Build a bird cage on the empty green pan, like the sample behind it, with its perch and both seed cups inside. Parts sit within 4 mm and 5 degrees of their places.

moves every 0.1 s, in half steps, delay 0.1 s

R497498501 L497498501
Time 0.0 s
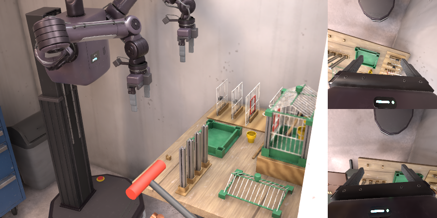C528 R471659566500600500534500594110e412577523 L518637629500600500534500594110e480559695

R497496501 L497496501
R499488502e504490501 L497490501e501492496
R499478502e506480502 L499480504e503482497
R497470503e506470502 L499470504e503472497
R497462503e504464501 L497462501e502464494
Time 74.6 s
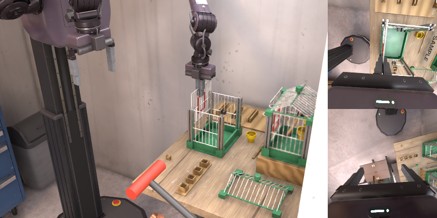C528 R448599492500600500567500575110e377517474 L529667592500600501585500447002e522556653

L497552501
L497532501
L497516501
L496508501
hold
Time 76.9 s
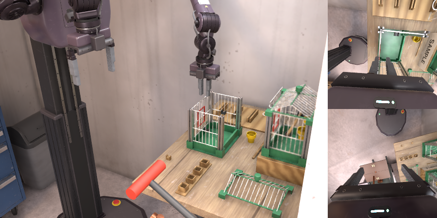C528 R447599492500600500567500575110e377517474 L536665596501600500585499448020e520555657

L613498562497494497500e499494504
L602506556497494497500e504500493
L587510550499494496500
L570510538499494496500
L553510531
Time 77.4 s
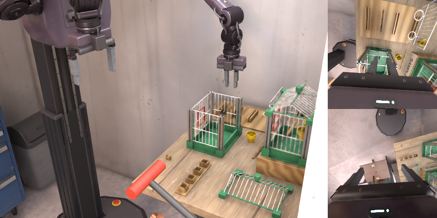C528 R448599492500600500567500575110e377517474 L565666612503600498588496453026e520555659

L535514521501498498500
L519516512501498498500
L507510504
hold
hold
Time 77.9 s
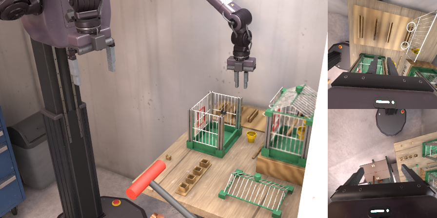C528 R448599492500600500567500575110e376517474 L575670617504600498589495455026e521557655

hold
hold
hold
B503507496
B508520489
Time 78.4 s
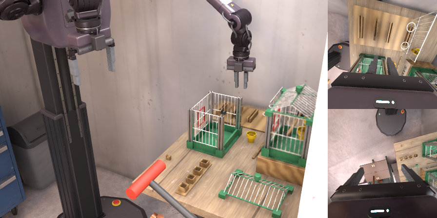C528 R448599492500600500567500574110e376517474 L575670617505600498589495455026e521557655

B512533483
B515540479
B516541479
B514537481
B510527487
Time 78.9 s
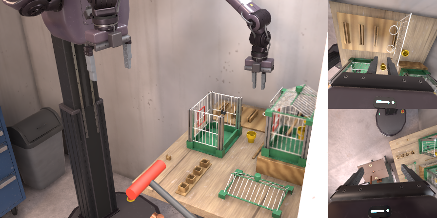C528 R460599498499600500572500570110e386517484 L595671614504600497586495449026e542557654

B505513493
hold
hold
hold
hold
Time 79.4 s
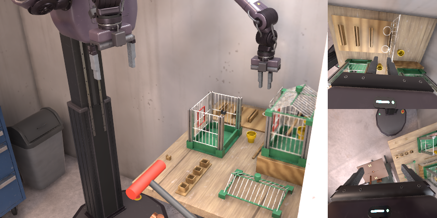C528 R460599499500600500573500568110e388517488 L598669612505600497585494447026e550556656

hold
hold
hold
hold
hold
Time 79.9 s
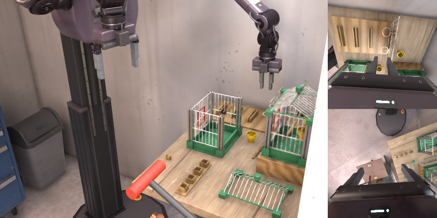C528 R463599500499600500573500568110e390517488 L600670613504600497585495447026e550557655

L509498505
L529506513
L546510520
L552512522
L544506520
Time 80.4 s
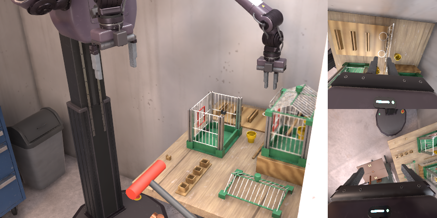C528 R462599499500600500573500568110e389517488 L607671616504600497585495447026e551558651

L531500516
L516504509
L505510506
L501508503
hold
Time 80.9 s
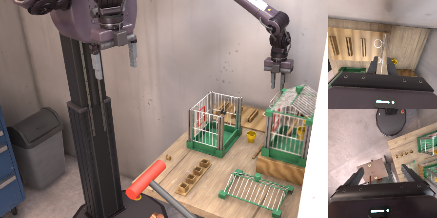C528 R462599500500600500573500568110e389517488 L614674619504600497585495447026e552562645

hold
R497500501
hold
hold
hold
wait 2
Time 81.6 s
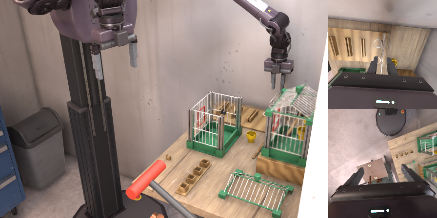C528 R462599500500600500573500568110e389517488 L614674619504600497585495447026e552562644

L497496503
hold
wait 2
L497508501
L500518500502502501500
L500528500
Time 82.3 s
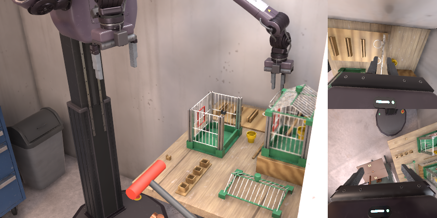C528 R462599500500600500573500568110e389517488 L615675620504600497585495447026e552563644

L501534498
L498538499
L496536499498500499474
L496528501
L496516501
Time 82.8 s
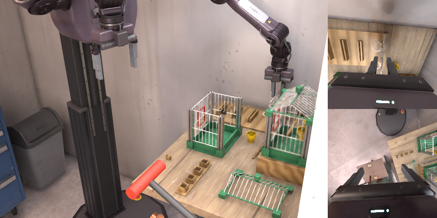C528 R462600500500600500573500568110e389517488 L615685619504600498584496446026e552571637

L497506501
hold
hold
hold
hold
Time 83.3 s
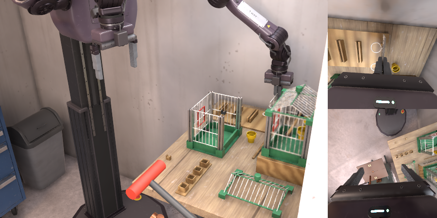C528 R462600500500600500573500568110e389517488 L616688619504600497584495447002e551573635

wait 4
L493478502
L489456501
L480424492
L463412476502500501500
L444418449
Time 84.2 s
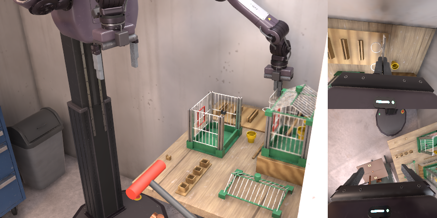C528 R462600500500600500573500568110e389517488 L614680619504600498584495447002e552566643

L429430430
R501500498 L425434425501498503500
L424430426501498504500
L421428432501500504500
L418428435501502504500
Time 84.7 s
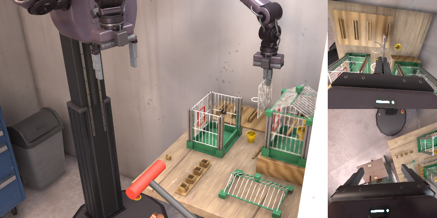C528 R462600499500600500573500568110e390517488 L596660601503600499585497447002e551555652

L415432436501506503500
L410440439501506503500e505478478
L410452451
L416466466501500503500
L427480478501498503500
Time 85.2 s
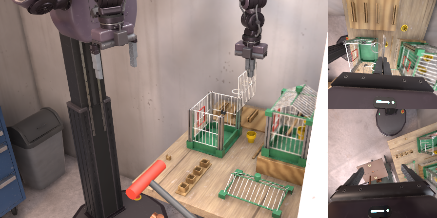C528 R462599500500600500573500568110e390517488 L576644586502600500583499444002e551550651

L443492487499496502500
L459504496499496502500
L475510499
L485506500
L494500500
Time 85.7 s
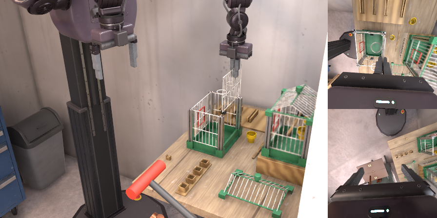C528 R462599500500600500573500568110e390517488 L560642581500600500584500447002e551550650

hold
hold
hold
L497498501500498500500
hold
L497498501500500500500
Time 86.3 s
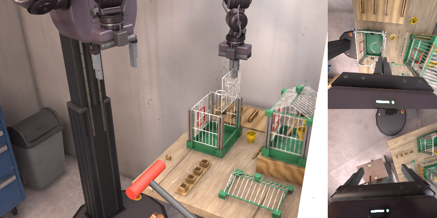C528 R462599500500600500573500568110e390517488 L560642581500600500585500447002e551550650

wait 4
L498498499
hold
hold
L497498501
hold
hold
L498502499
L498506499498500499500
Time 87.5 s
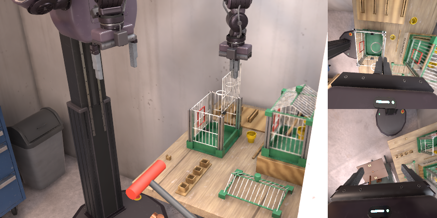C528 R462599500500600500573500568110e390517488 L560642581500600501585500447002e551551650

L498512499
L498516499
L497520501
L497522501
L497524501
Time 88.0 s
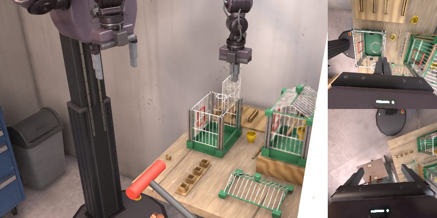C528 R462599500500600500573500568110e390517488 L560646581500600500585500447002e552552650

L497528501
L498540499
L498554499
L497572501e506522468
L497584501e505526464
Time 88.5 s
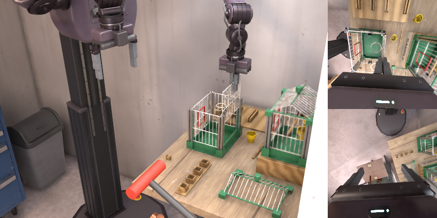C528 R462599500500600500573500568110e390517488 L560657581500600500585500447002e552556647

L497582501e504530468
L497572501e502532467
L497552501
L496532501
L496518501
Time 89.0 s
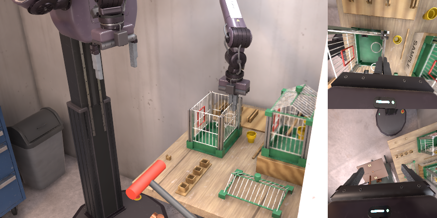C528 R462599499500600500573500568110e390516488 L560678581500600500585500447002e553563639

L498508499
L497502501
hold
hold
hold
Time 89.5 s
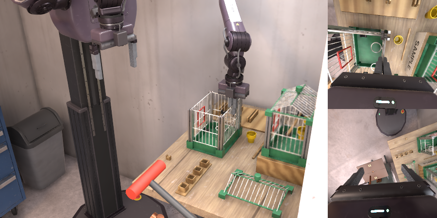C528 R462599500500600500573500568110e390517488 L560681581500600500585500447002e553564639

L497500501500500500518
L497498501
hold
hold
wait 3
L497478501
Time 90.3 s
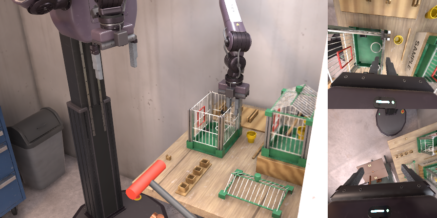C528 R462599500500600500573500568110e390517488 L560681581500600500585500447020e553564639

L497456501500502500500
L501438498500506500500
L503432497500514500500
L509444490502536501500
L517464484501560503500e506478473
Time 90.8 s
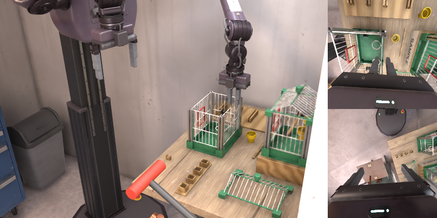C528 R462599500500600500573500568110e390516488 L561669580500600499582499442020e553559643

L524484478501576503500
L524498478502584501500
L521508479504586501500
L520514481504586499500
L518520483504586499500e498494445
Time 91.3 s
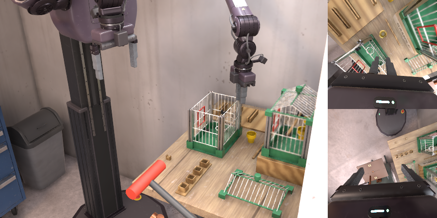C528 R462599499500600500573500568110e390517488 L567665575499600502524503403020e554555634

L517524484504586499500
L515524486505586497500e496514457
L512526487505586497500e494516465
L510526488503586497500e497520470
L510524486502586494500e496520478
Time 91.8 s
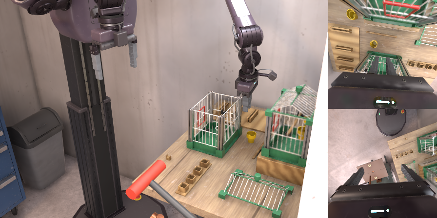C528 R462599499500600500573500568110e390516488 L572672570503600507445507417020e554557622

L510522488502586494500e497528489
L511520485502586494500e497524491
L512528487502586494500e496528492
L516536482499586496500e495528490
L520550481499586496500e491536481
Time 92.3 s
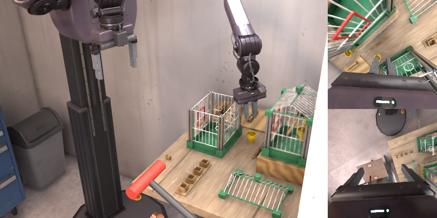C528 R462599500500600500573500568110e389517488 L576680566512599502402512484020e553563620

L523564480499582496500e486548471
L520582481499568497500e478562464
L517592484499550497500
L509574492499528497500
L501546496499512497500
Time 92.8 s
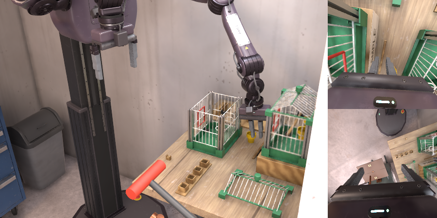C528 R462600499500600500573500568110e389517488 L582700561513599493414515549020e548577612

L497522501
L497506503498500499500
hold
L497498501
hold
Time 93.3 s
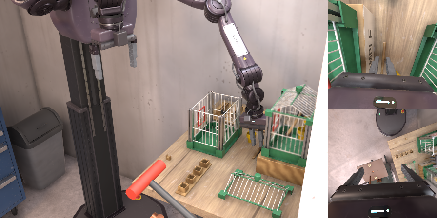C528 R462599500500600500573500568110e389517488 L582707560514599491417516553020e545582609

hold
hold
hold
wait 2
L499496504
hold
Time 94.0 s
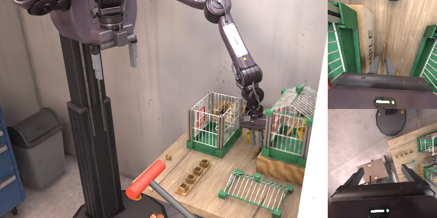C528 R462599499500600500573500568110e389517488 L582707560514599491417516553020e545582609

L499498502
hold
hold
hold
L498506499
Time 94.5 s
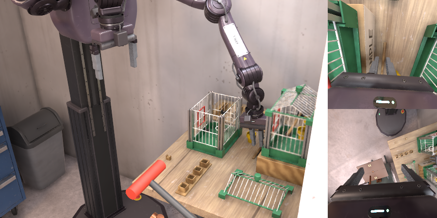C528 R462599499500600500573500568110e389517488 L583707560514599491417516553020e545582609

L499516497
L499528497502500501500
L498532499500500500480
L497528501500500500500
L497516503
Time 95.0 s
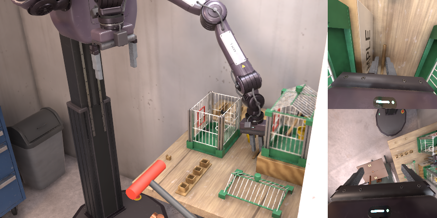C528 R462599499500600500573500568110e389517488 L583714560513599492417515553020e541588605

L497506501
hold
hold
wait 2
L497480503
L497460503
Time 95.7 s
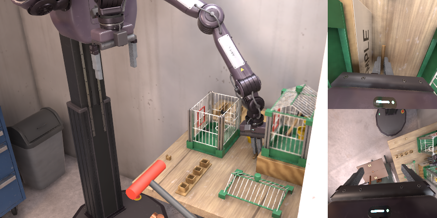C528 R462599499500600500573500568110e389517488 L583715559513599492417515553009e538591603

L497438503
L491422503
L477404506501502503500
L462394509503504505500
L452392514505504506500
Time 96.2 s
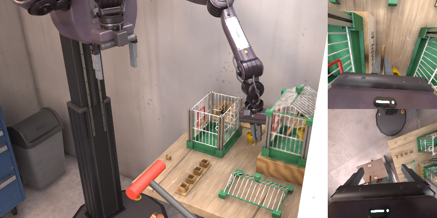C528 R462599499500600500573500568110e389517488 L581698560513599492417515554009e549574614

L444394520505504506500
L436400524504502508500
L430406529506500508500
L420428536508498509500
L410452541507496511500
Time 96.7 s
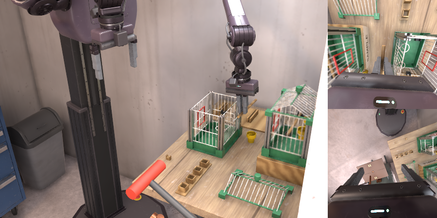C528 R462599500500600500573500568110e389517488 L565669565507600495418509556009e554557630

L412478542506496508500
L420498536505496506500e500498508
L434510530505496506500
L449512522
L464516516501498503500
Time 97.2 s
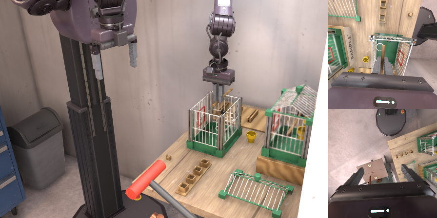C528 R462599500500600500573500568110e390517488 L544664575501600499416501554009e554554637

L478516510
L490510505
hold
hold
hold
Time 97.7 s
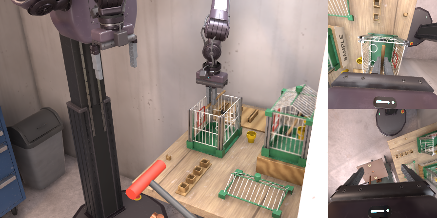C528 R462599499500600500573500568110e390517488 L538667577500600500415500553009e554556637

hold
L497498501
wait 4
L498500499
hold
hold
hold
L498502499
L499506497
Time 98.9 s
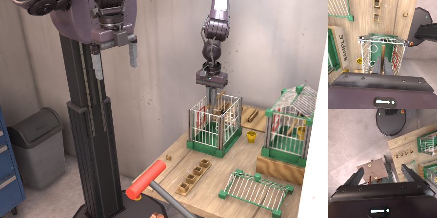C528 R462599499500600500573500568110e390517488 L538667577500600500415500553009e554556636

L498514499
L497526501
L497540501
L497550501
L497556501
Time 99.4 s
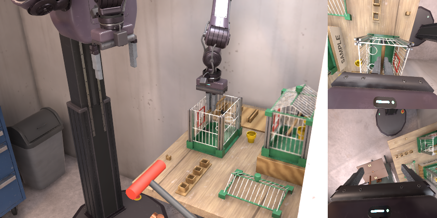C528 R462599499500600500573500568110e390517488 L538675576500600500415500553009e554559634

L497558501
L497554501
L497544501
L497530501
L499516502
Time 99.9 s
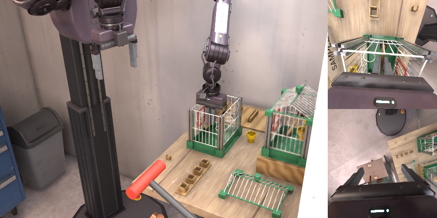C528 R462599499500600500573500568110e390517488 L538690576500600500415500553009e553567628

L497506501
hold
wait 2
L500498500500500500511
L500496500
hold
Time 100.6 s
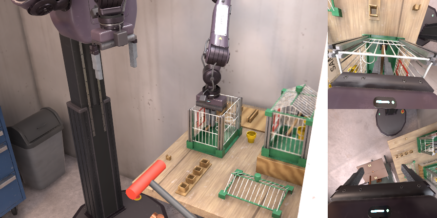C528 R462599499500600500573500568110e390517488 L538691576500600500415500553009e553568628

L497498501
L497498501
hold
hold
L497476501
L497450501500500500539
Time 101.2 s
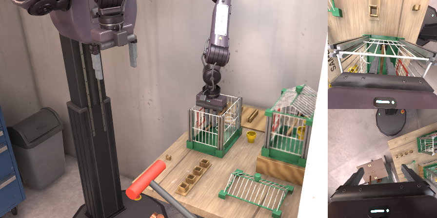C528 R462599499500600500573500568110e390517488 L538691576500600500415500553020e553568628

L499416502e506454521
L501394503500498500500
L517404505500486500500
L537432507502472501500
L574462504502452501500
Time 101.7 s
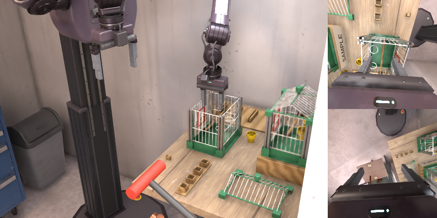C528 R462599499500600500573500568110e390517488 L540669577500600499413501549059e554557636

L606484497500436500500
L617496492500434500500
L616506492500436500500
L597530505500438500500
L573558520501440498500
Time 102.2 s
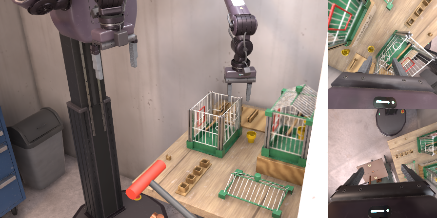C528 R462599499500600500573500568110e390517488 L568665575499600500400500496059e554556638

L550584528501448498500
L529604530501460498500
L512612523499476497500e490560457
L503604509499490497500
L499582502
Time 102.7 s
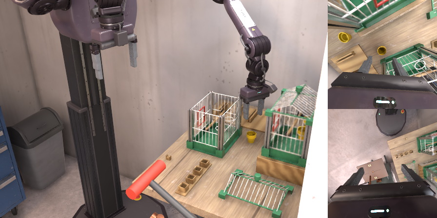C528 R462599500500600500573500568110e389517488 L581689582499600501411500454059e552569630

L496556501
L496526501
hold
hold
hold
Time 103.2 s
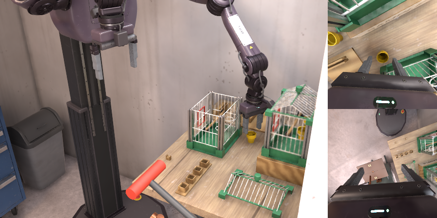C528 R462599499500600500573500568110e390517488 L581703582500600500412500453059e549578624

hold
hold
hold
L497498501
hold
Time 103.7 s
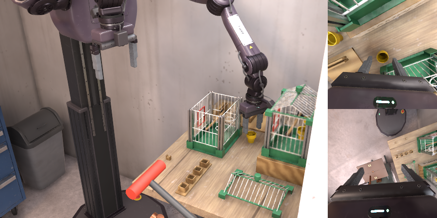C528 R462599499500600500573500568110e390517488 L581702582500600500412500453059e549578624

hold
L497506501
L496516501499500502500
L496522499
L498522499500500500476
L497518501
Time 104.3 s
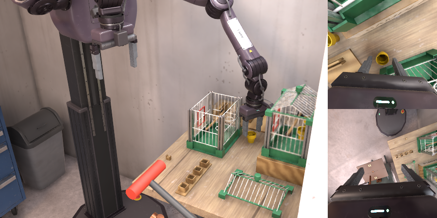C528 R462599500500600500573500568110e390517488 L581707582499600500412499453059e548581622

L497512501
hold
L497500501
hold
hold
L497498501498500499494
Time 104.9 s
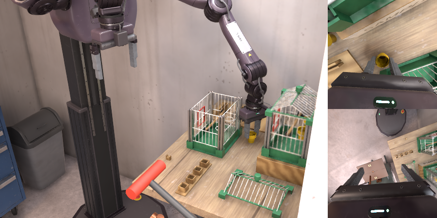C528 R462599500500600500573500568110e390517488 L581709582499600500412499453039e547583620

hold
hold
hold
L497480501
L497458501
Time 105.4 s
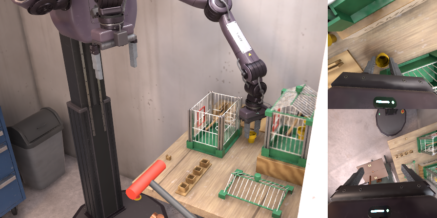C528 R462599500500600500573500568110e390517488 L581709582499600499412499453039e547583620

L497432501
L496414501
L496402501502500501500
L492398500502496501500
L485390493502486501500
